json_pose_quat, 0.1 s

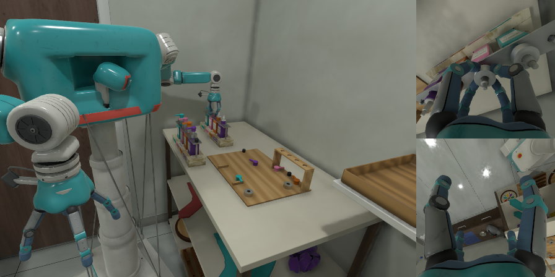R 485 -202 214, 0 0 -100, 0 100 0, 126, tips 0 -73 123, 72 0 123, 0 72 123, -72 0 123. L -108 683 142, 0 0 -100, -100 9 0, 28, tips 0 19 123, 21 0 123, 0 -23 122, -21 0 123. Base. Camera 867 -232 542, -68 62 -40, 66 75 4
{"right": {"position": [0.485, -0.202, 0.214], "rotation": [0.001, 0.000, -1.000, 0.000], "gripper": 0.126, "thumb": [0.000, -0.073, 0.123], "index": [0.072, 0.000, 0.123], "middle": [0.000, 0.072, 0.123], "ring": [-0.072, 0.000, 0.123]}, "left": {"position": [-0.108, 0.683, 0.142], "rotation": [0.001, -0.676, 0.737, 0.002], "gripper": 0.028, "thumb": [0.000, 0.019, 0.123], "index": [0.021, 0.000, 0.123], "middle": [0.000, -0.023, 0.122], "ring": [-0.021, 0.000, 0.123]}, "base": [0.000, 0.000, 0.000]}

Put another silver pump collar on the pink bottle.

{"left": {"position": [-0.108, 0.684, 0.141], "rotation": [0.001, -0.478, 0.878, 0.002], "gripper": 0.013, "thumb": [0.000, 0.007, 0.118], "index": [0.003, -0.002, 0.114], "middle": [-0.001, -0.005, 0.114], "ring": [-0.004, -0.002, 0.115]}}
